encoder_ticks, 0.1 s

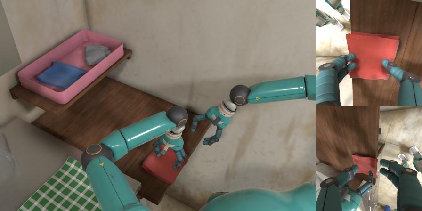R joints 115 68 -103 108 -69 40 8, 507 -94 936, 15 47 -87, -66 -61 -44, 49, tips 0 -33 145, 12 32 147, -12 32 147. L joints 92 36 -68 94 -103 96 119, 482 45 870, 5 9 -99, 73 68 10, 61, tips 0 39 146, 12 -40 147, -12 -38 146. Torso joints 444. Base. Camera -220 314 1848, 70 -23 -68, -29 -96 2
3362,2821,877,3278,1265,2500,2138,49,0,-33,145,12,32,147,-12,32,147,3091,2457,1277,3118,873,3144,3403,61,0,39,146,12,-40,147,-12,-38,146,444,0,0,2048

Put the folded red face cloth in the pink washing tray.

3331,2822,887,3287,1267,2459,2117,49,0,-34,145,12,33,147,-12,33,147,3160,2420,1195,3154,863,3192,3511,60,0,39,146,12,-38,147,-12,-38,147,444,0,0,2048
